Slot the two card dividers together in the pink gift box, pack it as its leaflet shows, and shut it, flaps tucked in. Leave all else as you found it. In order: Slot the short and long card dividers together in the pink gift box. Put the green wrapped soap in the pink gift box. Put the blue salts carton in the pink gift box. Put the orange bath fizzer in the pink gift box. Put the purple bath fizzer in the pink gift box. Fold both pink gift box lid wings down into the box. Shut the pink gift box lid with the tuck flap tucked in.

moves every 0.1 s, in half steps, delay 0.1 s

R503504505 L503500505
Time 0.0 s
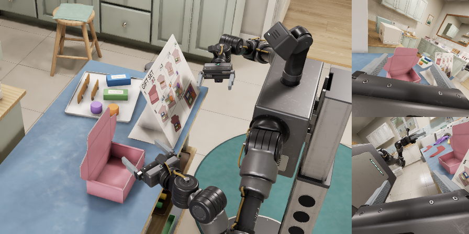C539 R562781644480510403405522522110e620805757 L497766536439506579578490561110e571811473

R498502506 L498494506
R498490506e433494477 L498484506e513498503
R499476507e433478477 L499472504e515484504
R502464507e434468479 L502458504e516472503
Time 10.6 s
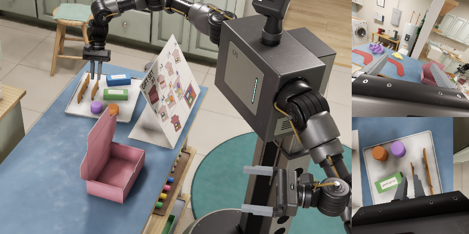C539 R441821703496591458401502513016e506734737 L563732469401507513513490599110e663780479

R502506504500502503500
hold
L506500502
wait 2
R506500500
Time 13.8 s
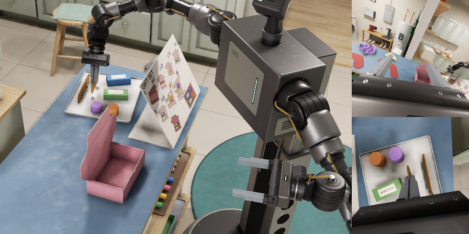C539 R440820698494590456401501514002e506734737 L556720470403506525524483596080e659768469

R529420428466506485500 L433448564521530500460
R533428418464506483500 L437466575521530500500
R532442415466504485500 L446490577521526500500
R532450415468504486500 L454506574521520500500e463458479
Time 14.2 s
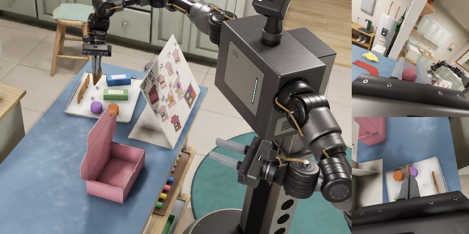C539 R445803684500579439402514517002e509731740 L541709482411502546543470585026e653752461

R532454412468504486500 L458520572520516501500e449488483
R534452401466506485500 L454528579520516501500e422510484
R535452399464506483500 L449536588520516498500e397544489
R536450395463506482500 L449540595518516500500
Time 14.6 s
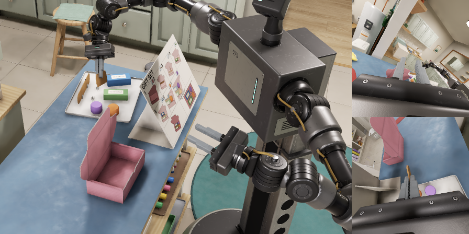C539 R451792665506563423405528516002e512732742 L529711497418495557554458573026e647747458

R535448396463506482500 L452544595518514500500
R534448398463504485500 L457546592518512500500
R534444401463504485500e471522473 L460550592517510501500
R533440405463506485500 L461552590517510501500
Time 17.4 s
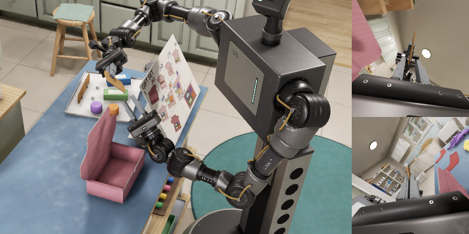C539 R468752609507492401423563490002e504745733 L482769605440434545577437510026e588816548

hold
R503502503 L504502501
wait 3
L495490506500498500500
L485478511
L480470517e450478500
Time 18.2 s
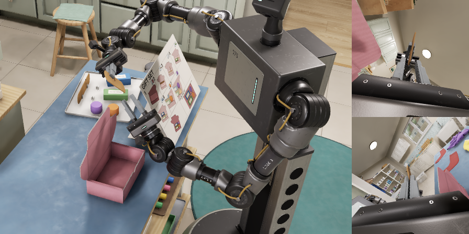C539 R468752609507492401423563490002e504745733 L481768605440434545577437510026e588816549

L479472519e447474492
L480476517e448474490
L484480516e454476493
L492488509e465482494
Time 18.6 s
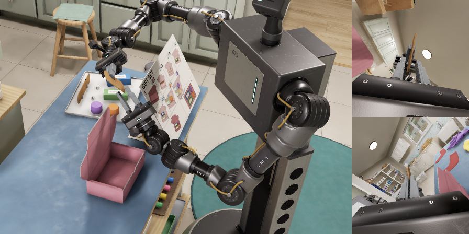C539 R467752609507492401423563490002e504745733 L476762609440434545577437510026e581813548

hold
hold
L503502500498498499474
hold
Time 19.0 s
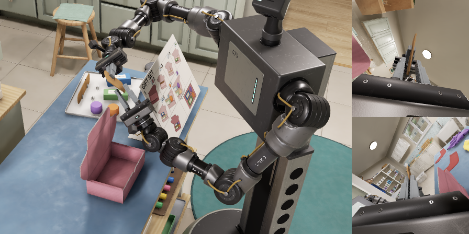C539 R468752609507492401423563490002e504745733 L476761610440434545577437510026e578811548

L504500501500500500500
L504500501
hold
hold
R503500503500500500516
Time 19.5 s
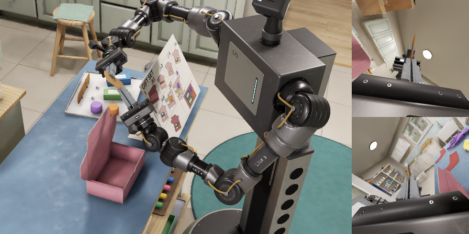C539 R467752609507492401423563490002e504745733 L476761609440434545577437511002e578811548

hold
hold
hold
R503502500
hold
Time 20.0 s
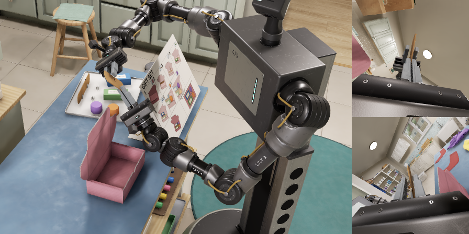C539 R467751609507492401423563490018e505745734 L476761609440434545577437511002e578811548

R503502513 L508508496
R501504533 L520520488
R495510553503500505500 L531530482494500498500
R484520565508496509500 L537532481487500494500
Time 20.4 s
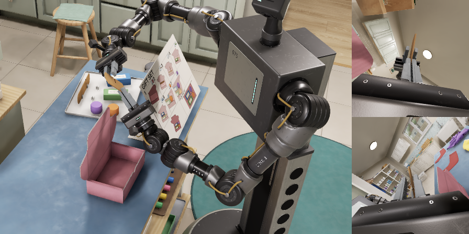C539 R467752612507492401423563490018e506744735 L477763608439434545577437511002e580812547

R468534575514492514500 L534530481476498491500
R455546582520490520500 L528528482469498487500
R446554586526488522500 L527526483466498485500
R444556586527490520500 L527526483464498483500
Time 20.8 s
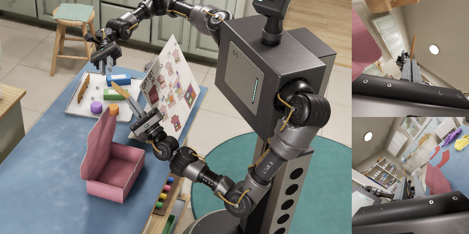C539 R460758627512503401418556492018e510740739 L483769604435446553572434522002e587815535

R444556586529490522500 L528524482463498485500
R448558584529492522500 L527522481465498486500
R448560584532494521500 L527524481464498483500
R449564585533494520500e432458438 L528524479464496483500
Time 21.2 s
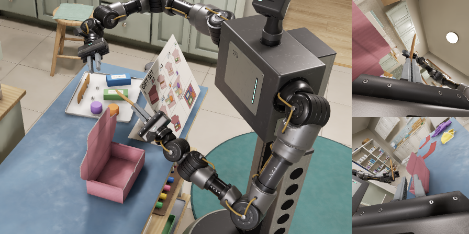C539 R448770645516524404410544496018e507736737 L489774600429469563564434540002e590813521

R452564588536494520500 L526522478465496486500
R454564592537496521500 L528524476463498485500
R460564592539498519500 L526524475464498483500
R464566595540498518500 L525524474464498483500
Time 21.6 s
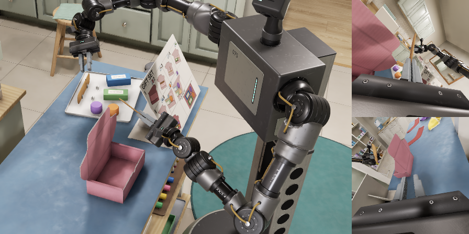C539 R437783663514547413405532502018e499727730 L494779595425495566555439558002e590808509

R470566598541500516500 L525526474464498483500
R476566603541500516500 L524528471464496483500
R485566602540500515500 L523528472464496483500
R492566606541500513500 L523528472464498483500
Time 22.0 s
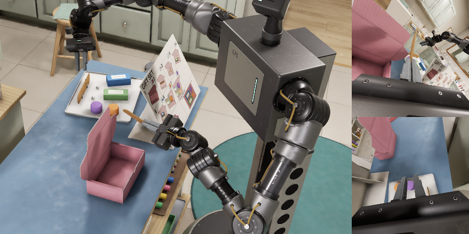C539 R430797683508570429402519508018e494723724 L499784589424520562546450573002e586799498

R499566607541502511500 L520532470464498483500
R504564608541502511500e476528467 L519536469463496482500
R511562606539500509500 L519538469463496482500
R518560604538500508500 L516540469464496480500
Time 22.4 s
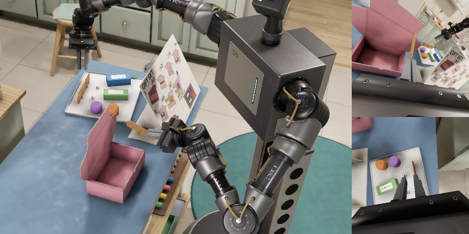C539 R428810705501587450401508512018e493724723 L503790583426543552539465585002e575785490

R519548589532502506500 L514544470464498480500
R518534565523502504500e481530476 L514548470464496480500
R515520538514500502500 L514552470464496480500e436420520
R511510515507500501500 L512556473466496479500e441426524
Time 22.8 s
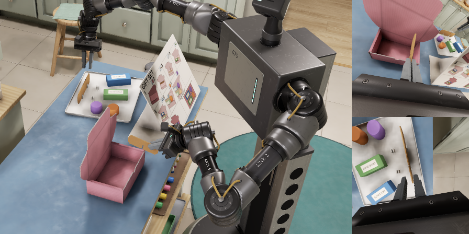C539 R430820723497595469401501514018e495728725 L505799575432563537533482593002e560767489

L508552478471496481500e457442524
R506498500 L507540485478498486500e475466518
L506524492486498491500e491486505
L507510498e504500498
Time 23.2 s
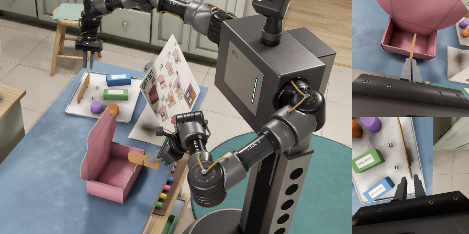C539 R431822725496596472401500514018e495728725 L505809570439576521530498595002e549753495

Le511506491
L507500504
hold
hold
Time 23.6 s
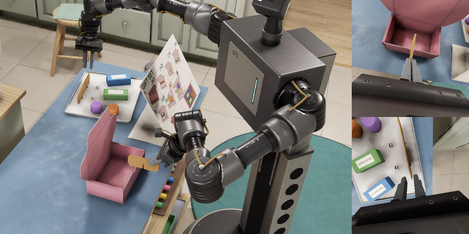C539 R431821725496596472401500514018e495728725 L505811569440578519530499596002e548752496

R507514495
R506530490
R506542487
R506544487
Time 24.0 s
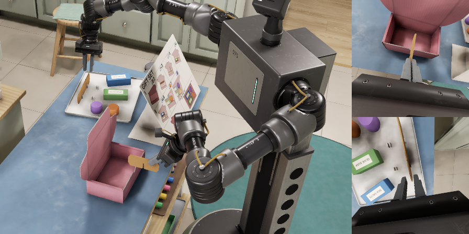C539 R430825724497596472401500514018e494730724 L506811569440578519530499596002e548752496

R506538490
R505530491
R505518494
hold
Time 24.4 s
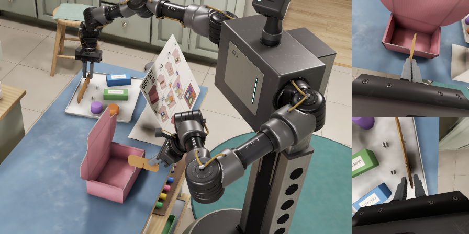C539 R430833722497596472401500514018e493735722 L505811569440578519530499596002e548752496

hold
R507498501500500500482
hold
hold
hold
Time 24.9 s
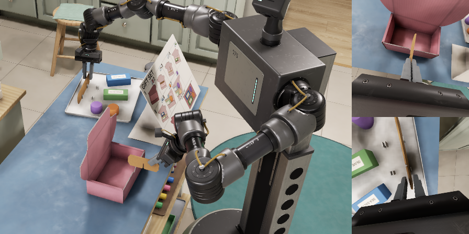C539 R430833722497596472401500513010e493736722 L505811569440578519530499596002e548752496

hold
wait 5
R507498498
hold
hold
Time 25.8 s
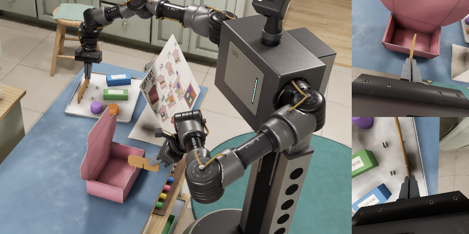C539 R430833722497596472401500513002e493736722 L505811569440578519530499596002e548752496

hold
R510486513
R511470527
R513448532
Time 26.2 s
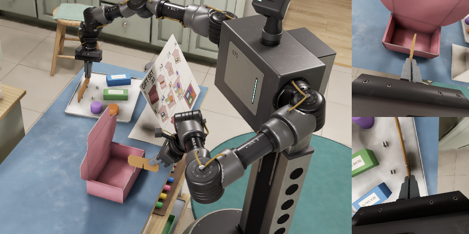C539 R430832723497596472401500514002e493735722 L505811569440578519530499596002e548752496

R512434520
R510428482497498503500
R510430441495494506500
R515432416495494506500e508470509
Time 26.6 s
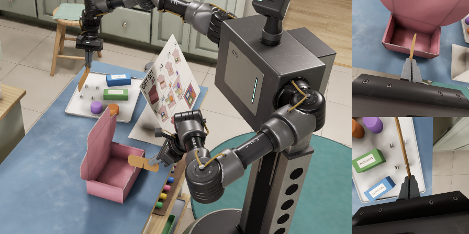C539 R431819723495596471401499512002e496728726 L505811569440578519530499596002e548752496

R519434412496496505500
R524436413497498503500
R523434410496498502500
R524432413
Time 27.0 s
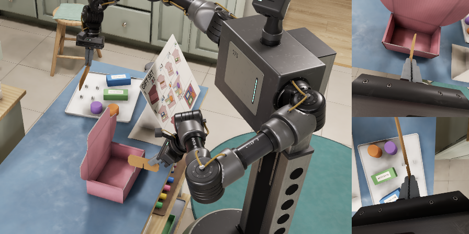C539 R434805705492595469401495510002e503721734 L505811569440578519530499596002e548752496

R525434414497500500500
R525432414
R527434415
R528432414498502499500
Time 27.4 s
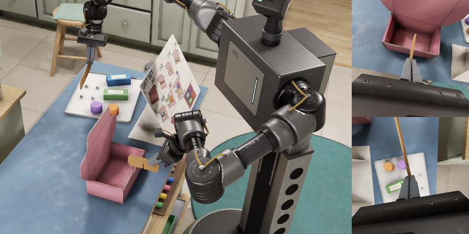C539 R438792690491594468401494510002e506718736 L505811569440578519530499596002e548752496

R528434414e463454454
R528436414498504499500
R528436414501504498500
R529440412501504496500
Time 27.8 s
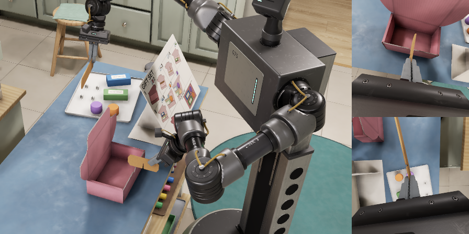C539 R444777669490594468401494512002e503711732 L505811569440578519530499596002e548752496

R529444409501504496500
R532456406501508496500
R535466402501510496500e453456419
R544474401500512497500e456460416
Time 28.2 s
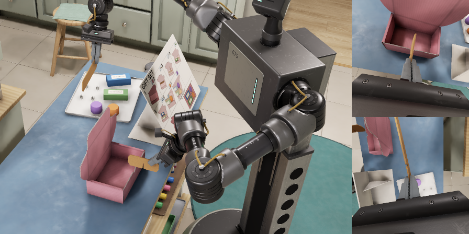C539 R449766650492595470401497517002e498703723 L505811569440578519530499596002e548752496

R553478403500512500500e460464420
R560480407499512502500
R565480413497512503500
R572486417495512506500
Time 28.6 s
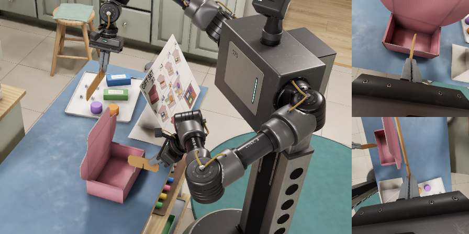C539 R460761630489595471403496525002e493695712 L506811569440578519530499596002e548752496

R577496421494510508500
R569522424492508506500
R557550425493506505500e464506412
R545570428496504502500
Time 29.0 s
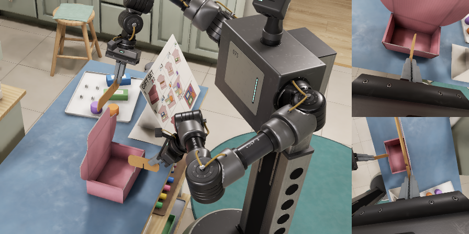C539 R474763614482593468406492532002e489691700 L506811569440578519530499596002e548752496

R537582434499504502500
R528590442e454566409
R522596448500502500500
R519602456500500497500
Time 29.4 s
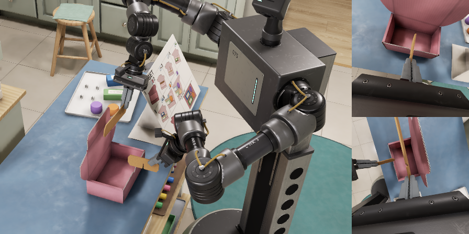C539 R480780600480593468406492534002e481696682 L505811569440578519530499596002e548752496

R515604463502498494500
R511604475505496491500
R506598487506496490500
R504576501506496490500e493558481
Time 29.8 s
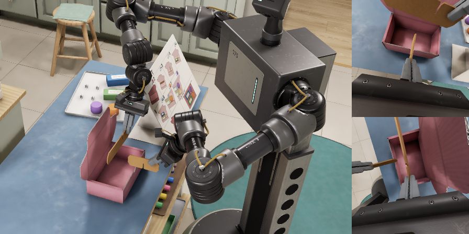C539 R483801593486594470405496532002e476712669 L505811569440578519530499596002e548752496

R504550511505496491500
R505522509504496495500
R505508507
hold
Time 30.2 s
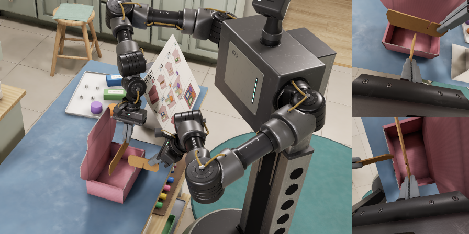C539 R483810594492596473405500530002e475720668 L505811569440578519530499596002e548752496

hold
R497516503
R495534506 L505498507
R494550508 L491500516e501496496
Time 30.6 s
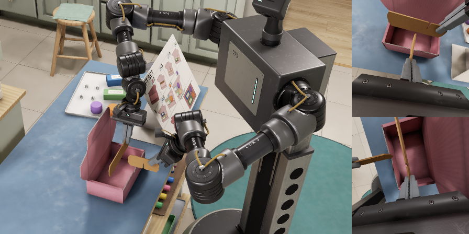C539 R482812594492596474404500530002e475720668 L506811569440578519530499596002e548752496

R495558506 L477502528e491484508
R498564506 L458502541
R500562506 L448502550498500499500
R502550504 L442502556
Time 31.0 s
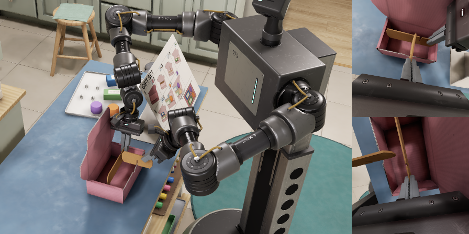C539 R481825595492596474404500530002e474729668 L498811575441578519530499596002e544749501

R503538505 L444504555
R503530505 L453510547
R505524507 L468520535
R505516504 L485530521
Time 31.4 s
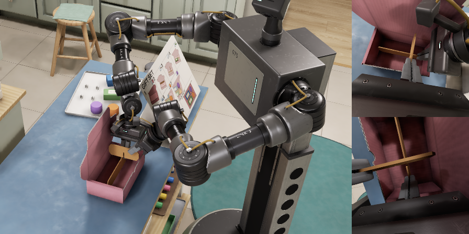C539 R481832596491596474404500530002e475736669 L486813585441579518529500596002e539751511

R504506501 L498532506
L504520501
hold
hold
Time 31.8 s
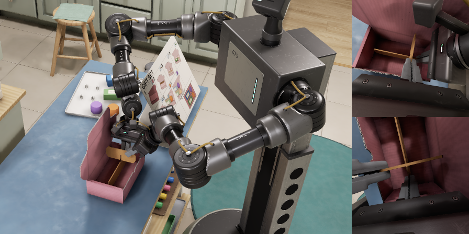C539 R481834596491596474405500530002e475737669 L484818586441578519529499596002e540755513

hold
L504500501
hold
L506504500
L504512501
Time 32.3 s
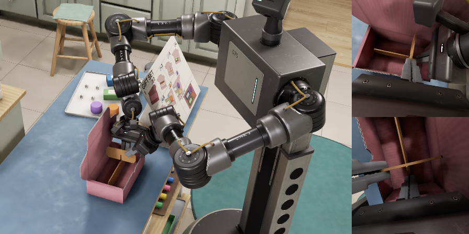C539 R481833596491596473404500530002e475737669 L485818586441578519530500596002e540755513

L504520501
L504522501
L504526501
L504532501
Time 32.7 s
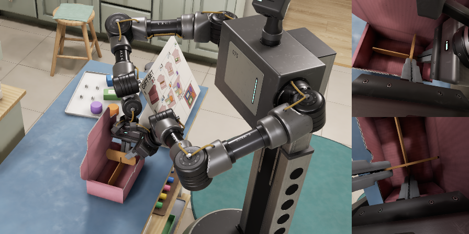C539 R481833596491596473405500530002e475737669 L485821586441578519530500596002e541758512

L504536501
L504538501
L504536501
L504528501
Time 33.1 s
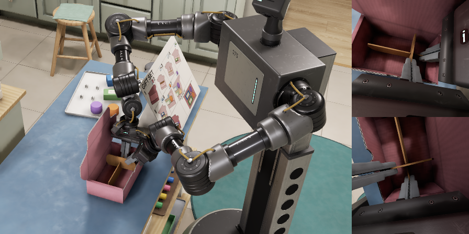C539 R481833596491596474405500530002e475737669 L484829586441578519529500596002e543762512

L504516501
L504506501
hold
L504500501498500499500
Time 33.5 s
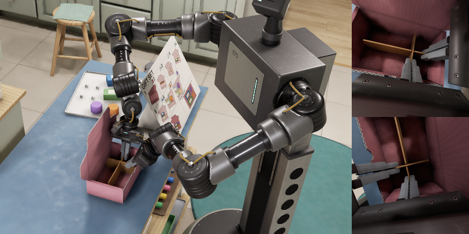C539 R481833596492596473404500530002e475737669 L485832586440578519530499596002e544765512

hold
hold
hold
R503500503500500500511 L504502501500500500511
hold
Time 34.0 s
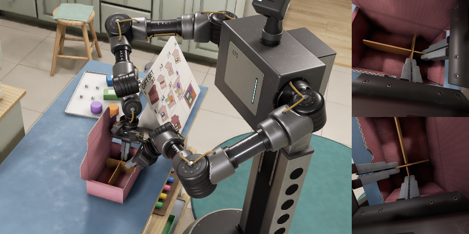C539 R481833596492596473404500530002e475737669 L485832586441578519530500596002e544765512

hold
hold
L503500503
hold
R505492504 L510492501
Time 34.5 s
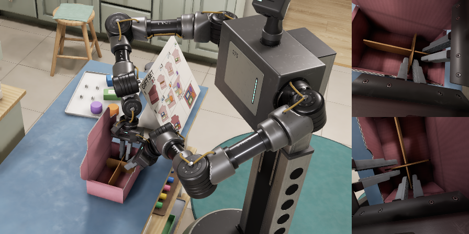C539 R481833596492596473404500529013e475737669 L485833586441578519530500596013e544765512

R505472509 L519478495
R510448513 L530460489
R516428516502500501500e497448503 L540444481503502497500
R521414515503498503500e500432497 L533442460504506495500
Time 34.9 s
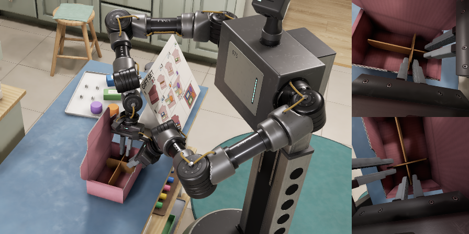C539 R481828598492596473404500529013e475733671 L488828585441578519530499595013e544763510

R524402512505496504500 L513448432503510497500
R520396517509494505500 L496456411504514498500
R511394527512494505500 L490460403503516500500
R495404543512492505540 L489464404502518501500
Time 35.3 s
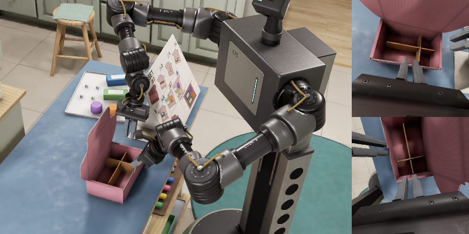C539 R485808601489596476404496527013e475717672 L490817572444579525536496593013e549754495

R474420562510490503540 L488464406502520501500
R454442579510490503540e519464568 L486464408500522503500
R442468587509492502540e518486575 L486466408497522503500
R437490591507492501540e517508577 L488466406497524503500
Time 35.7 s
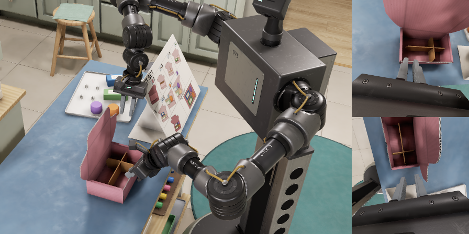C539 R479791613488598482402491520030e479704683 L488809552447578533549496587013e562747478

R436508592506492500540e516522571 L491466411497524503500
R438520592504492501540 L494472427499522504500
R443528593504492501537 L497478448499518502500
R447534594503492500500 L499486470499512502500
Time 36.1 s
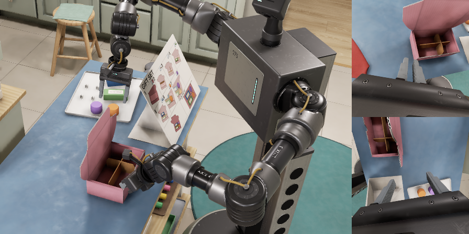C539 R467790629489598485402491515080e484706702 L485803535450577540562499579013e572741469

R452540595501492498500
R457544595501494498500 L503502500
R464546595501494498500e511528527
R474548596501492498500e510524522
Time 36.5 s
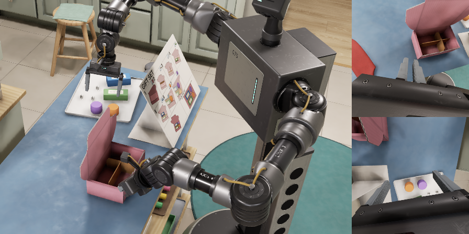C539 R454799651491598485401492508110e490713716 L485800529452577543567500574013e574739468

R481548597500492497500
R492552600500492497500
R503552602497492497500
R517550601498492496500
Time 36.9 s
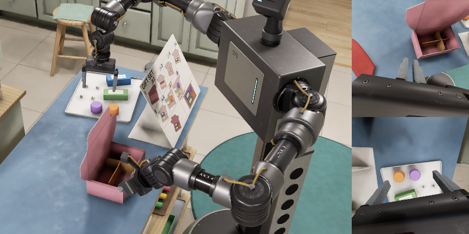C539 R449809671494599485400494503110e496719726 L485801529452577543567500574013e574739468

R530546598498492496500
R542542593498494496500
R553536586497494495500
R555528572497494495500
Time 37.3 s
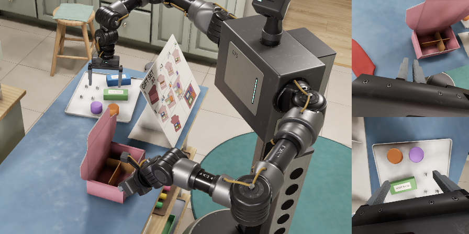C539 R454819691498598483400497497110e506725737 L485800529452577543567500574013e574739468

R544520553497496497500
R528510529498498499500
R514504512
hold
